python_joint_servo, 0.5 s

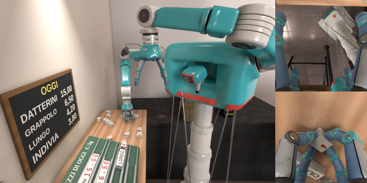R joints 14 92 -71 121 -126 41 -55, 191 -471 19, -1 1 -100, 25 -97 -1, 22, tips 0 -17 123, 17 0 123, 0 19 123, -18 0 123. L joints 106 22 -67 78 -75 99 -10, 418 -25 431, 0 0 -100, 0 -100 0, 126, tips 0 73 123, 73 0 123, 0 -73 123, -73 0 123. Torso joints 574. Base. Camera 846 372 573, -64 -71 -31, -73 68 -4
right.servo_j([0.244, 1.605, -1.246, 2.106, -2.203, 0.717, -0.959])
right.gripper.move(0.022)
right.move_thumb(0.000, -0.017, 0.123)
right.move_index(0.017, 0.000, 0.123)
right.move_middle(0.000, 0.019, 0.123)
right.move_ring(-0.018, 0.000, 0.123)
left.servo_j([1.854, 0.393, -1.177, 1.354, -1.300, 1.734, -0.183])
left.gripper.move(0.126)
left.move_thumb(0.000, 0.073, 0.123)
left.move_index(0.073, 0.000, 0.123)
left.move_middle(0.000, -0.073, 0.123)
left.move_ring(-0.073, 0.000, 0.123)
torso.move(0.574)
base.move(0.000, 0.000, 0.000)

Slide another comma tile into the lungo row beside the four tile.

right.servo_j([0.306, 1.617, -1.155, 2.240, -2.174, 0.888, -0.676])
right.gripper.move(0.008)
right.move_thumb(0.000, -0.006, 0.119)
right.move_index(0.005, 0.000, 0.116)
right.move_middle(0.000, 0.003, 0.116)
right.move_ring(-0.004, 0.000, 0.116)
left.servo_j([1.854, 0.392, -1.177, 1.352, -1.301, 1.734, -0.184])
